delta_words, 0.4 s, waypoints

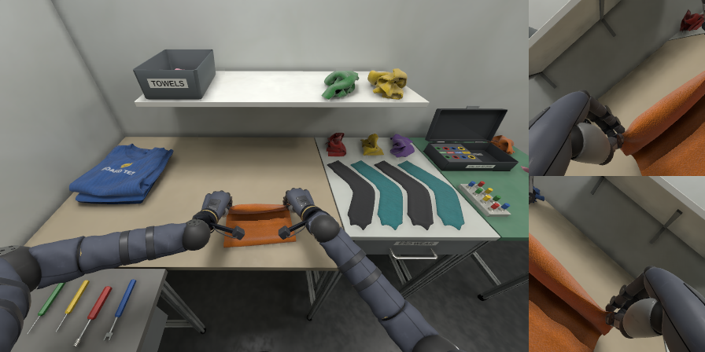R 84 573 465, -16 87 48, -26 -50 82, 0, tips 15 40 125, 22 53 126, 3 51 126, -13 47 122, -28 49 110. L -125 564 443, 7 89 46, -14 46 -88, 0, tips 13 -47 121, 18 -59 126, 4 -54 124, -13 -50 122, -27 -52 109. Base. Head 0 43. Camera 656, 0 68 73, 100 0 0

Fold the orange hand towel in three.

R right 3 down 24 near 33 tipaway 9 tipleft 3 open 1t504537480i497477489m502490494r500501500l500501500 L right 1 down 27 near 40 tipaway 8 tipright 1t506475486i501522491m501508496r500500500 B500500500 E501500
